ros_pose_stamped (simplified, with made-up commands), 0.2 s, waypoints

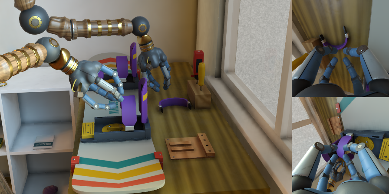R 482 -1 204, 74 12 -66, -41 86 -30, 32, tips 0 -26 179, 26 0 179, 0 26 179, -26 0 179. L 691 356 106, 32 5 -94, -77 -56 -30, 32, tips 0 26 178, 26 0 179, 0 -26 178, -26 0 179. Base. Camera 458 -1315 743, 9 92 -38, 99 -10 -1
right_pose: {position: {x: 0.4824, y: -0.0015, z: 0.2037}, orientation: {x: -0.259, y: 0.874, z: -0.050, w: 0.407}}
right_gripper: {position: 0.0321}
right_thumb: {thumb_x: 0.0000, thumb_y: -0.0261, thumb_z: 0.1792}
right_index: {index_x: 0.0256, index_y: 0.0000, index_z: 0.1789}
right_middle: {middle_x: -0.0004, middle_y: 0.0256, middle_z: 0.1787}
right_ring: {ring_x: -0.0257, ring_y: -0.0001, ring_z: 0.1786}
left_pose: {position: {x: 0.6906, y: 0.3557, z: 0.1057}, orientation: {x: -0.874, y: 0.457, z: -0.133, w: 0.101}}
left_gripper: {position: 0.0322}
left_thumb: {thumb_x: 0.0000, thumb_y: 0.0259, thumb_z: 0.1785}
left_index: {index_x: 0.0259, index_y: -0.0002, index_z: 0.1786}
left_middle: {middle_x: 0.0002, middle_y: -0.0259, middle_z: 0.1784}
left_ring: {ring_x: -0.0261, ring_y: 0.0001, ring_z: 0.1785}
base: {forward: 0.0000, left: 0.0000, turn_left: 0.000}

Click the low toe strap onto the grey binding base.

right_pose: {position: {x: 0.4939, y: -0.0235, z: 0.2063}, orientation: {x: -0.235, y: 0.907, z: -0.015, w: 0.349}}
right_thumb: {thumb_x: 0.0000, thumb_y: -0.0262, thumb_z: 0.1792}
right_index: {index_x: 0.0257, index_y: -0.0008, index_z: 0.1786}
right_middle: {middle_x: 0.0003, middle_y: 0.0258, middle_z: 0.1791}
right_ring: {ring_x: -0.0256, ring_y: -0.0002, ring_z: 0.1778}
left_pose: {position: {x: 0.7101, y: 0.3613, z: 0.1011}, orientation: {x: -0.907, y: 0.392, z: -0.130, w: 0.084}}
left_gripper: {position: 0.0326}
left_thumb: {thumb_x: 0.0000, thumb_y: 0.0260, thumb_z: 0.1785}
left_index: {index_x: 0.0260, index_y: -0.0002, index_z: 0.1784}
left_middle: {middle_x: 0.0002, middle_y: -0.0264, middle_z: 0.1784}
left_ring: {ring_x: -0.0265, ring_y: 0.0001, ring_z: 0.1787}
base: {forward: -0.0002, left: -0.0002, turn_left: 0.000}
